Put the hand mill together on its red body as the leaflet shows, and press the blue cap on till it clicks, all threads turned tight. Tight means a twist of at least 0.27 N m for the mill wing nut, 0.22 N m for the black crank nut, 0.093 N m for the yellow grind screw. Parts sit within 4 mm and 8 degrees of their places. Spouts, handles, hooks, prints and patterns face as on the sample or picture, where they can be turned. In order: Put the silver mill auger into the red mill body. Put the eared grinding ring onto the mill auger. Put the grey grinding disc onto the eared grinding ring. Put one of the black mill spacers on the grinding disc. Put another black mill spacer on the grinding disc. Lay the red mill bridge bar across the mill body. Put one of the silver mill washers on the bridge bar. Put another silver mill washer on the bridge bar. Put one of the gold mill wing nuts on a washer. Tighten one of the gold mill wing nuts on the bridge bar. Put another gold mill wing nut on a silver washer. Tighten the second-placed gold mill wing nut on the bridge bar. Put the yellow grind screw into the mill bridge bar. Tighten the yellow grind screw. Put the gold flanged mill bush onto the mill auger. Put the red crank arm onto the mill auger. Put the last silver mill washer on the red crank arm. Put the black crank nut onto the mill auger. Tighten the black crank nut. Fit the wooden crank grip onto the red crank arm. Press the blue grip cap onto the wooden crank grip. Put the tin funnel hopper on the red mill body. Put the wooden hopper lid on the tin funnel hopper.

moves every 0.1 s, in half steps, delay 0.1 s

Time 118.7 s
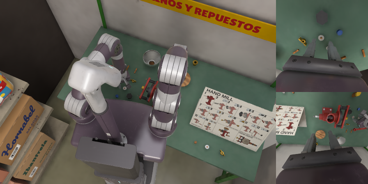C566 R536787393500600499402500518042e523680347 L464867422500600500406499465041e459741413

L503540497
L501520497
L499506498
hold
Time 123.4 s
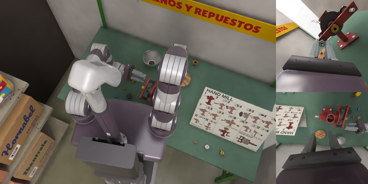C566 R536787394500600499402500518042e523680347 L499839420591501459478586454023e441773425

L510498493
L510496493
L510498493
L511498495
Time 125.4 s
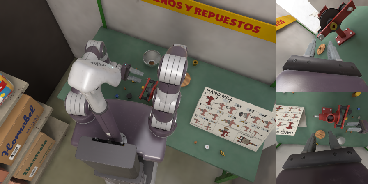C566 R536787394500600499402500518042e523680347 L493840423594513467472583452040e437767426

L450518516505470549500
L450518516507468548500
L450518514509468548500
L449520512510470547500
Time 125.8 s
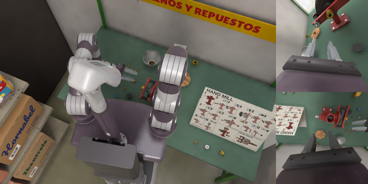C566 R536787394500600499402500518042e523680347 L483844426589545489456573448040e431751426

L449522510514476550500
L448524508516482552500
L447524504517490553500
L449524503517496555500
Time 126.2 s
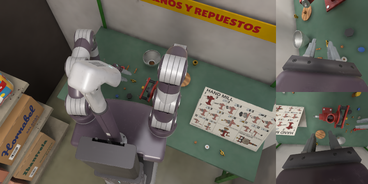C566 R536787394500600499402500518042e523680347 L472849428568573509441561446040e431739422

L451524503518504557500
L451524503514510558500
L452528500508516558500
L453530498501518558500
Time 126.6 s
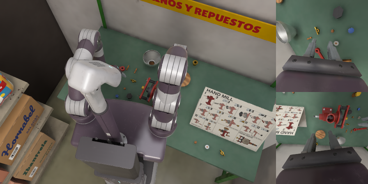C566 R536787394500600499402500518042e523680347 L461854429535592516419538455040e439732416

L459534496491518551500
L466538492481516539500
L475538495479510526500
L487534498482504516500
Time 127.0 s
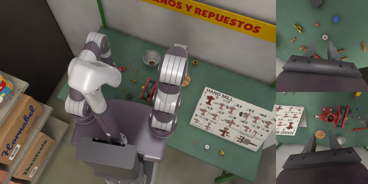C566 R536787393500600499402500518042e523680347 L452862428505600506407506465040e446735413

L495522497490502507500
hold
L499498498
hold
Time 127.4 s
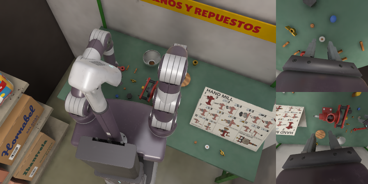C566 R536787394500600499402500518042e523680347 L451866428500600499406500466040e449739420

hold
hold
L498526501
L498548501
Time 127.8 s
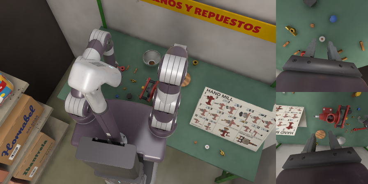C566 R536787394500600499402500518042e523680347 L451866428500600500406500466040e449739420

L499550498
L499538498
L499520498
L500506500
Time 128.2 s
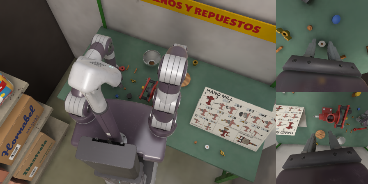C566 R536787394500600499402500518042e523680347 L451876428500600499406500466040e449749420

hold
L499498498500500500460
hold
hold
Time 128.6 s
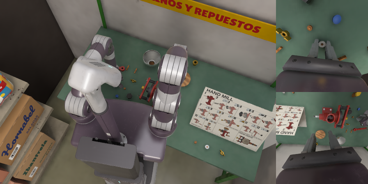C566 R536787394500600499402500518042e523680347 L451876428500600499406500466023e449750420

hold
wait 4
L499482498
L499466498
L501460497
